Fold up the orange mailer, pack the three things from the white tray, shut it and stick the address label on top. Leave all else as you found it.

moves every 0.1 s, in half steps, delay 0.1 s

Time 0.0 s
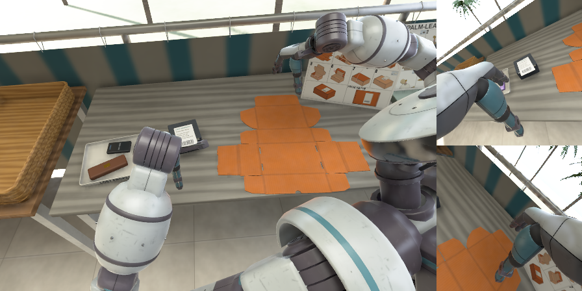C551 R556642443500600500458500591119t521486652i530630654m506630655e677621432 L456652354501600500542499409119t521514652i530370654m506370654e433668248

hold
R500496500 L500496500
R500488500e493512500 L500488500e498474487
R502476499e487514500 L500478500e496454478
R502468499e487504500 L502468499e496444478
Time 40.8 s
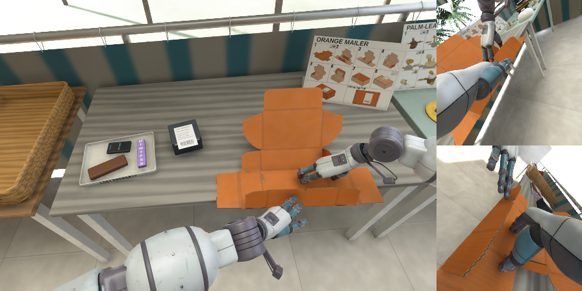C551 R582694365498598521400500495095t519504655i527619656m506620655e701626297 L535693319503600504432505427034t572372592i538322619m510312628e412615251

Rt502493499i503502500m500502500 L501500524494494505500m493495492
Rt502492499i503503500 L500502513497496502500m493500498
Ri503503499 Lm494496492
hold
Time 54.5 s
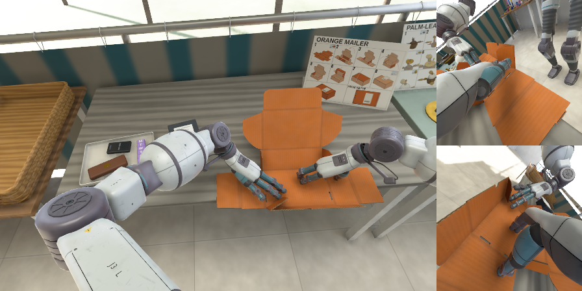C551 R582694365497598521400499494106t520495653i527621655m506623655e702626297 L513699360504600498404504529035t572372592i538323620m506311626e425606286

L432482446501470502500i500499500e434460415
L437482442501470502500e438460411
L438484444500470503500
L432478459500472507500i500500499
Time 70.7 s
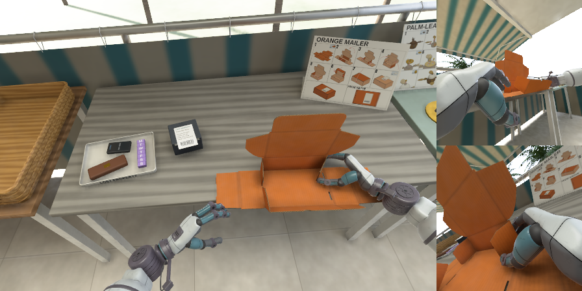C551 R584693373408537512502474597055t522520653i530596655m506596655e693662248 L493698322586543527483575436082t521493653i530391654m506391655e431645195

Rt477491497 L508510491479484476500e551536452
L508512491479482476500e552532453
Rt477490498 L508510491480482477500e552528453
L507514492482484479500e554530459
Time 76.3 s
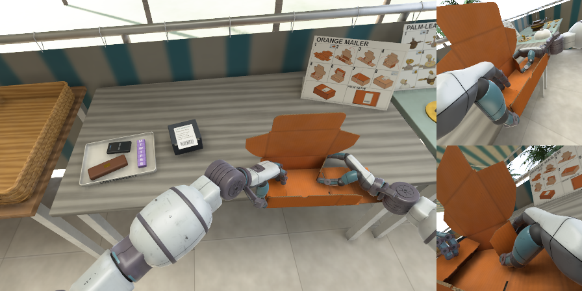C551 R584693373408537512502474596056t523520653i530596655m506596655e693662248 L535682346529595494433516428082t520492653i529391654m505388655e420629251

L488504507511526512500m500506500
Rt482490498 L492506516510520513500
L495504524510514513500
Ri500497500 L496504525511512512500m500504499
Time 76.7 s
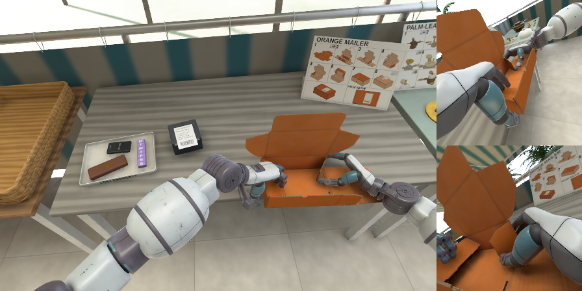C551 R584693373408537512502474596056t524520653i530596654m506596655e693662248 L533682347520598498419515443081t521493653i529391654m506391655e420627256

L498504517507508510500
hold
Ri499498500 L498502504m499501500
L498502504500498500500
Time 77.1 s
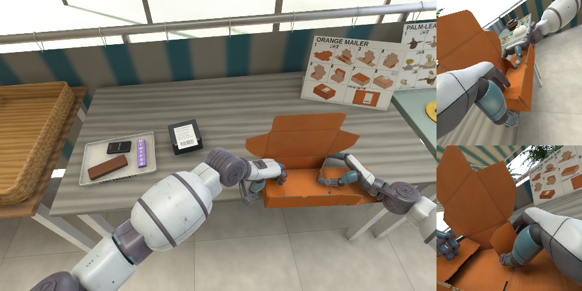C551 R584693374408537512502474596056t524520653i530596654m506596655e693662248 L532682350515599502416513448081t522493653i529391654m506393654e421627258

hold
Lt500499500i500502500
L501504502500506503500t500496500i500506500m500500501
L504506502502512506500t500492500i500509500
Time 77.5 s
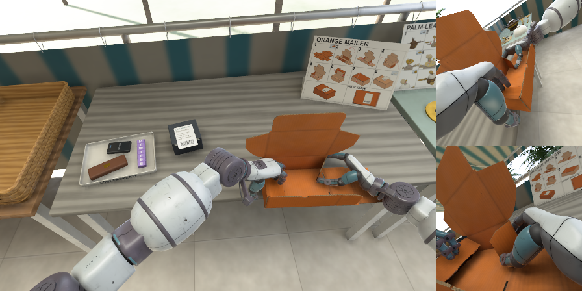C551 R584693374408537512502474596056t523520653i529596655m506596655e693662248 L532682350515599502416514448080t522493653i529393654m506392654e421627258

L506508501504516505500t500490500i500510500
L506506501504516505500t500489500i500510500m500501500
Ri501498500 L506506501503516508500t500490500i500510501m500500499
L506508501503518508500t500491500i500499500
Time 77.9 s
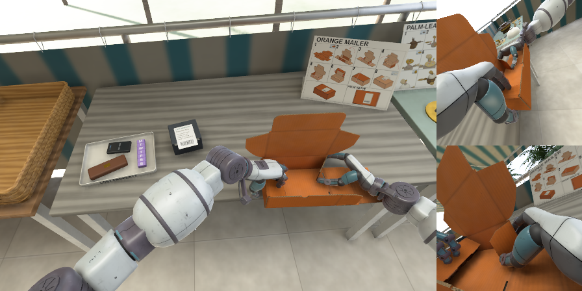C551 R584693374408537512502474596056t523520653i529596655m506596655e693662248 L533683350511599504410512459063t522481653i529404654m506391655e422627261

L504508499503518508500t500496500i501500500m500501500
L503508500503516508500t500500499i500504499m500503500
L504506502503516508500
L504508502502518506500t500499500i500507500m500503500
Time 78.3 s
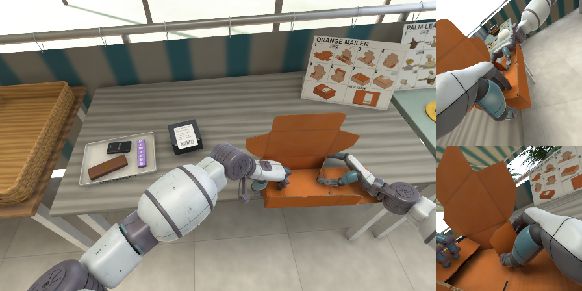C551 R584693374408537512502474596056t524520653i530596655m506596655e693662248 L534684350507600506405508471056t522476653i529405654m506393654e424627264

L504508499502518506500t500498500
L503508498505516506500m500502500
Ri499498500 L502506499505516506500t500497500i500504499m500503500
L503506500503518508500i500504499
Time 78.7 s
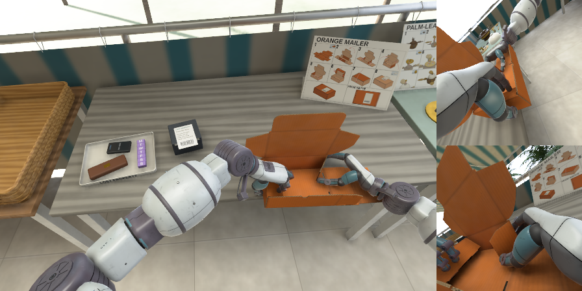C551 R584693374408537512502474596056t524520653i530596655m506596655e693662248 L535685350503600509401505484051t522474653i529409655m506396654e425628267

L503506500503518508500i500504500m500502500
Rt482490498 L503508500503516508500t500498500i501504500m500502500
L501506502502510503500t500498500i501504500m500502500
L501504502501504502500t500497500i500504500m500502500
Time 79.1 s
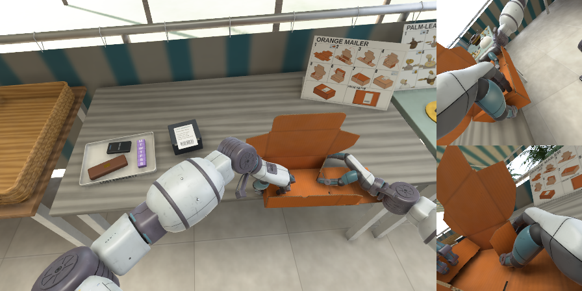C551 R584693374408537512502474596056t524520653i529596655m506596655e693662248 L535686350500599512400500496046t522471653i530413654m506399654e427628269

L498502501m500502500
Lt500497500i500504500m500502500
Li500505499m500503500
Ri501498500 L499506506497500500500t500497499
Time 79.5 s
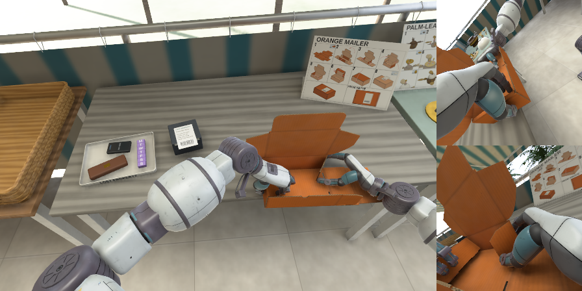C551 R584693374408537512502474596056t524520653i529596655m506596655e693662248 L535686350500599513400500497042t522470653i529414655m506401654e427627269

L496518518493500500500t500496499i500506499m500502500
L494524525493500500500m500502500
Rt482490497i500498499 L495522524493500500500t500496500
L495516516t500495499i500504499m500502499
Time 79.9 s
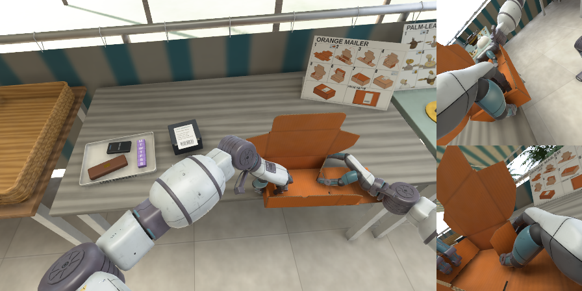C551 R584693374408537512502474596056t524520653i530596655m506596655e693662248 L534689353500600508400500497036t522467652i530418654m506404654e429629272

Rt482491498 L496510508t500495499i500505499m500502499
Rt491496500i500497500m500499500 L495506504498500501500t499494499i500505499m500503500
Rt497505500i500494500m500497499 L495504504i500505499
Rt498511499i500490499m500495498 L495504504t500494499i500507499m500502500
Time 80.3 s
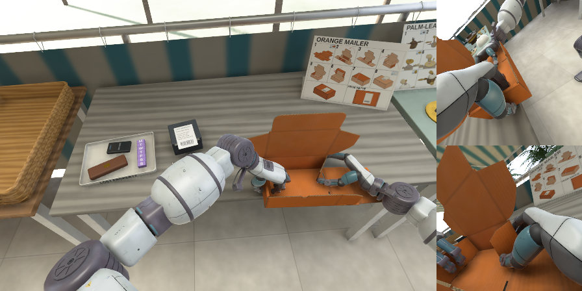C551 R584693373408537512502473596055t525520652i530596654m506595655e692662248 L533691354499600506400500497029t522463652i530420654m506407654e430629273

Rt497508499i499492499m500497499 L495504504t500493499i500508499m500503500
Rt495505500i499491499m500497500 L495506504t500492498i500509498
Rt495499501i500494500m500498501 L494506502t500491498i500510498m500503500
Rt495497501i500495500 L494508502499500498500t500490497i499512497m500503499e497494502
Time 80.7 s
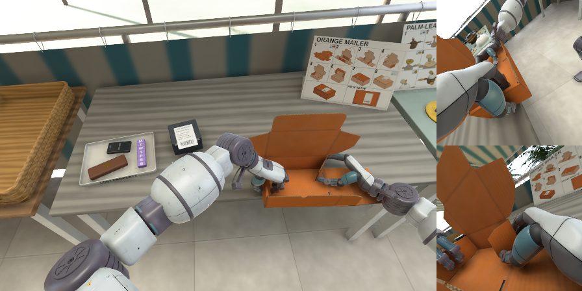C551 R584694373408538512501473596045t527527652i530594654m506591653e692663247 L533691354500600506400500497026t522462652i530420654m506410654e430629273

Ri500496500m500500501 L494508502t501489497m500503499e497494502
Rt495496500i500497499m500501500 L492508503498500501500t501488497i499514496
Rt494495500i500497500 L492510503t501488497
Ri500498500 Lt501487497i500515496m500501500
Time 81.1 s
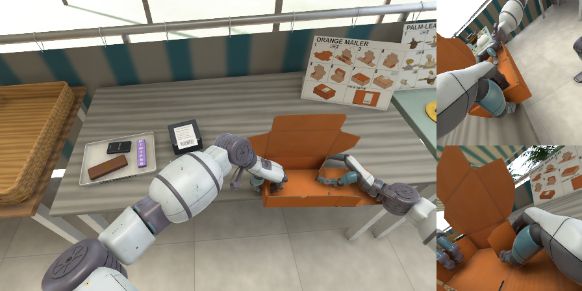C551 R584694373408538512501472596045t527526653i530593654m506590654e692663247 L532691355500600505400501497024t521460652i529420655m506413653e429628273

Lt502487496i500516495
Rt494495501 L495510504t502486496i500517495m500501500
Ri500499500
Lt502484495i499518494m500502499
hold
Rm500501500 Lt502483495i499519494
Lt502482494i500520494
hold
Rt494494500 Lt503480493i500521493m500501500
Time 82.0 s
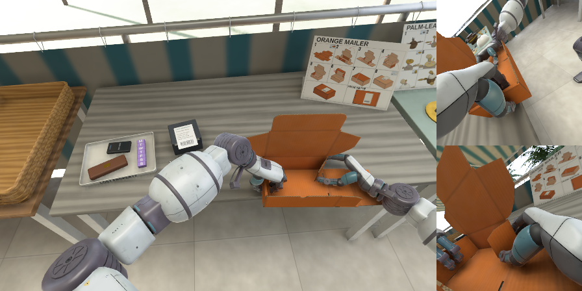C551 R584694373408538512502472596046t527526653i530593655m506592654e692663247 L532691355501600505400501497022t522460652i530420655m506416652e429628273

hold
Lt502479493i499522493m500502500
hold
Lt502477492i499523492
Lt503476491i499524491
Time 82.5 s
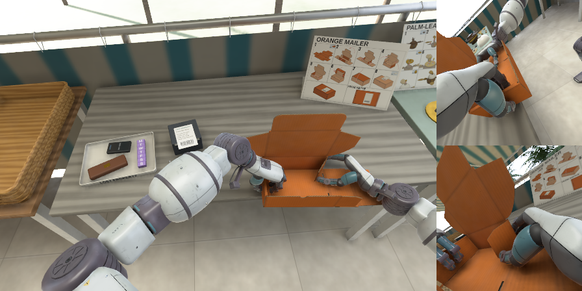C551 R584694373408538512502472596046t527526653i530593655m506592654e691663247 L532691355501600505400501497021t522459652i530420655m506417652e429628273

hold
Lt503475491i499525491m500502499
Lt503473490i499526491m500504499
L498508501
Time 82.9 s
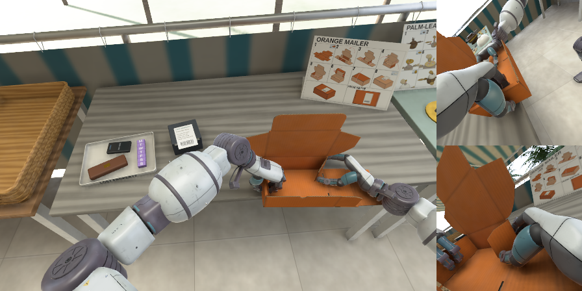C551 R584694373408538512502472596046t527526653i530593655m506592654e692663247 L531691355500600505400500497016t522457651i530424653m506418651e429628273

Lt503472489i499523491m500504499
Lt503474489i499520492m500503499
hold
Lt503473489i498522491m500502500
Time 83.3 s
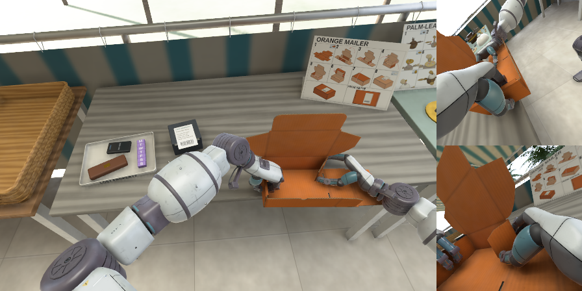C551 R584694373408538512501473596046t527526653i530593655m506592654e692663247 L531691355500600505400500497006t523453650i531430653m506423650e429628273

hold
hold
hold
L505510504501500504500
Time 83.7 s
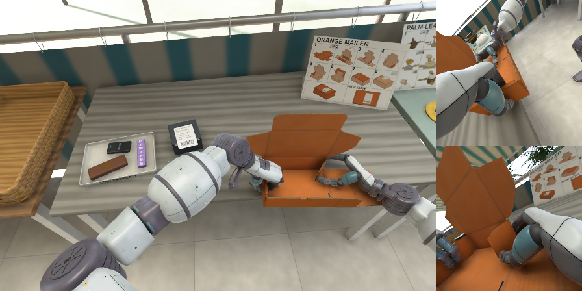C551 R584694373408538512501472596046t527526653i530593655m506592654e692663247 L531691354500600505400500497005t519453650i525430653m506425650e429628273

L505514504500500507500
L505520504499500508500
L505524504500502510500
L505528504498502511500t506471487i504520492
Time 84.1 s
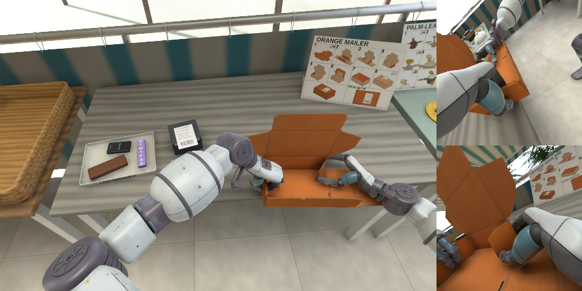C551 R584694373408538512502472596046t527526653i530593655m506592654e691663247 L531691355495600505400495497005t519453651i525430653m506425650e430628275

L504532502500500510500
L504532502499500506500
hold
hold
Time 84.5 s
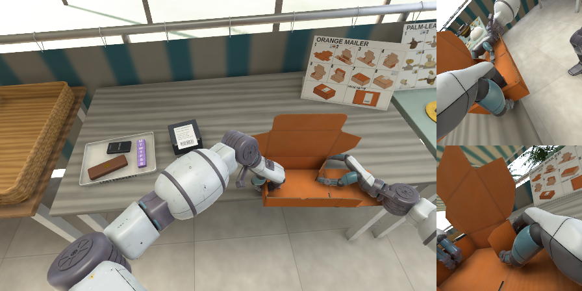C551 R584694373408538512502472596046t527527653i530593655m506592654e691663247 L531692355490599506401490497006t520453651i527431653m506425650e431628277

Lt503485495i501510497
L503528500t500499500i500500501
L506524501t500501500i500499500m500499500
L506508501
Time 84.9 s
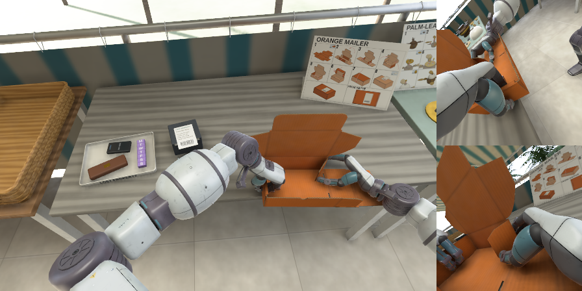C551 R584694373408538512502473596046t528526653i530593655m506592654e692663247 L532694355490599505401490497008t520456651i527431653m506425650e431629277

L503502500t500498499i500498500m500498500
L503496500500500497500t500498499i499497500m500498500
L501490502502500493500t500499499i499496500
L500482500504500492500
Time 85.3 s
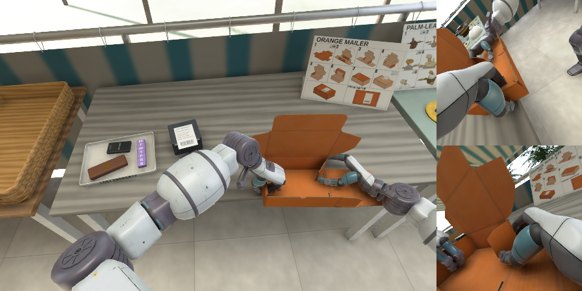C551 R584694373408538512501473596046t528526653i530593655m506592654e692663247 L532694355491599505400491497013t520458651i527428653m506422650e431628276

Rt494497501i500498500m500498501 L499464498504500492500i500499500m500501500
L499448498503500490500t501498499m500502500
Rm500499500 L500434503501500492500t501497499m500503500
L498432507500502493500m500503500
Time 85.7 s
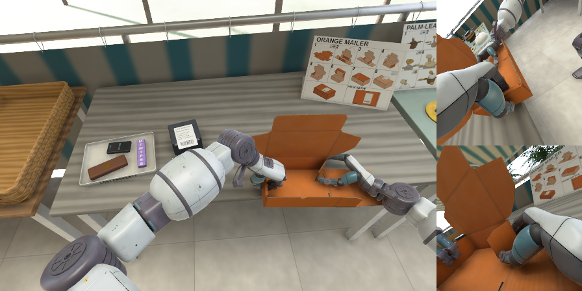C551 R584694373408538512501473596045t527526653i530592655m506590655e692663247 L532684355497600508400498497013t520458651i527427653m506424650e427625274

L491444512498500497500
L484460512494500499500t500497499
L474480509t500503501i501496501m500498501
L472494509497500500500t500506502i502495501m500496502
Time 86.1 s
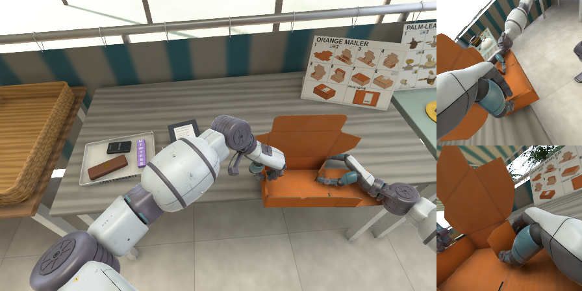C551 R584694373408538512501473596045t528526653i530592655m506590654e692663247 L530673357500600506400500497009t521456650i527427653m506426650e426621275

L481500504t500507502i502495501m499495503
Lt501505502i502497501
Li501498501m500498502
L501502502m500498501
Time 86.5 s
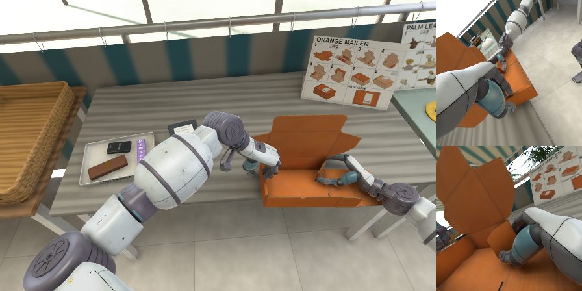C551 R584694373408538512501473596045t528526653i530592655m506590654e692663247 L526672358500600505400500497022t521463653i529421654m506421654e425621274

Lt500501500
hold
L500504503500502500500
L499510508500506500500
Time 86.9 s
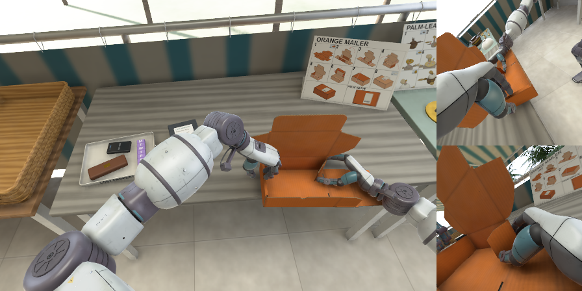C551 R584694373408538512501473596045t528526653i530592655m506590654e692663247 L526673358500600506400500498025t521465653i529420655m506419654e425621275

L500514510498506501500
L500516507
L500516503i500499500
L496520501
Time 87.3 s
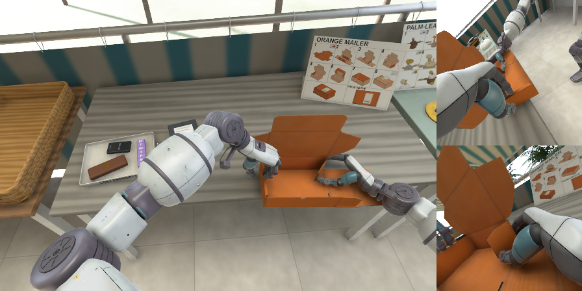C551 R584694373408538512501473596045t528526653i530592655m506590654e692663247 L526674359500600505400500501024t521465653i530421654m506420654e427622276

Rt494496500 L496526501
L496530501
L496528501500500503500i500497501
Lm500498502
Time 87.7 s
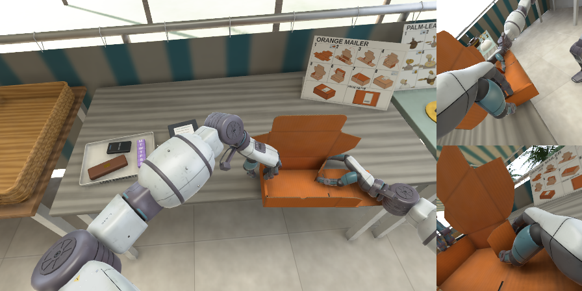C551 R584694373408538512501472596045t528526653i530592655m506590654e691663247 L527675359501600506400501501023t521465653i530422653m506421653e427622276

Li501496502m500498503
Li501495502m500497503
L493528500
L493528500i500494502m500497503e498498501
hold
Li500493502m500496504
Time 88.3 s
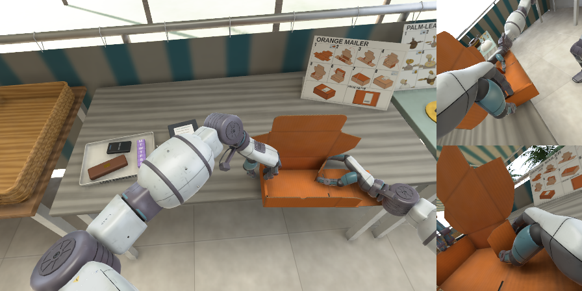C551 R584694373408538512502472596044t528527653i530593655m506590654e691663247 L527675359502600506400502501023t521465653i530422654m506421653e426622276

hold
L496520501t500504500i501488502m500491504
L496508501t500507500i501485501m500486504
L497498500t500510500i500492499m500480503
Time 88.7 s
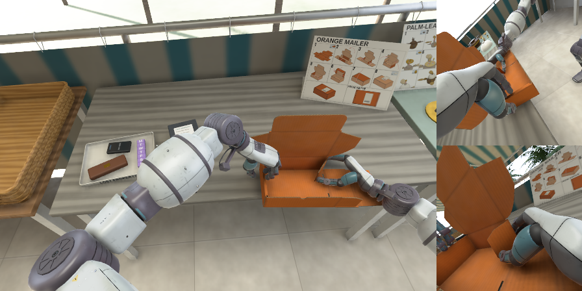C551 R584694373408538512502473596045t528527653i530593655m506590654e692663247 L527675359501600506400501501031t521467653i530412656m506420654e426621276

L503492500t500511500i499495498m499477502
L514492502501500502500t500511500i499495499m500487499
L518498501t500511500i500492500m500495498
L520508500t500511500i500490500m500497498
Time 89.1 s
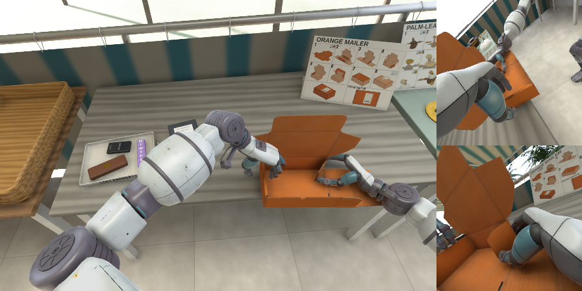C551 R584694373408538512501473596045t528525653i530592655m506590654e692663247 L528673359500600506400500501060t521480653i530403655m506397656e427622277

L521510502t500511500i500490500m500494499
L520512503501500502500t500510500i500490500m500492500
L517516502
R500506500 L513518500503500500500i500497500
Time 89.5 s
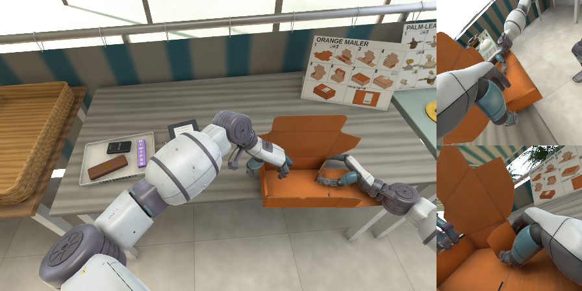C551 R584694373408538512501473596045t528525653i530592655m506590654e692663247 L532675360499600507400499501083t521493653i530390655m506390654e430623279

L508522501504500502500
L507524500502500503500
L506526501502500503500
L506526501504500505500
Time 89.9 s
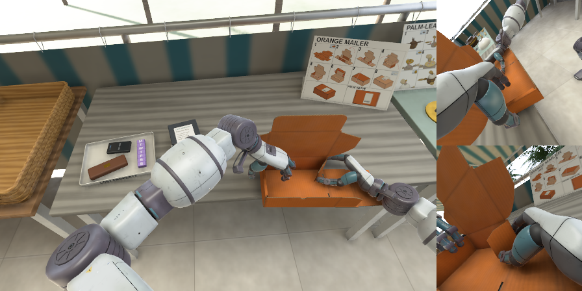C551 R584694373408538512501473596045t528525653i530592655m506590654e692663247 L534680360498600509400497501086t521495653i530389655m506388654e431626279

L506528501
L508532501501500502500
L508536501501500502500
L508538501
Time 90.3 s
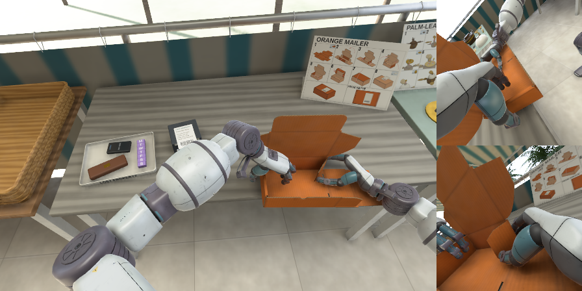C551 R584694373408538512501473596045t528525653i530592655m506590654e692663247 L536686360495599510400495501086t521495653i530389655m506388654e433628279

L508540501
L507538500
L503532500
L500522500e503500500
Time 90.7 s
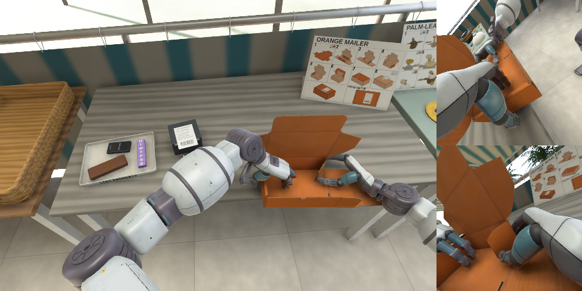C551 R584694373408538512501473596045t528525653i530592655m506590654e692663247 L538693360495599511400495501086t521495653i530389655m506388654e435631279

L497522500500500503500
L497520500
hold
Li501498500
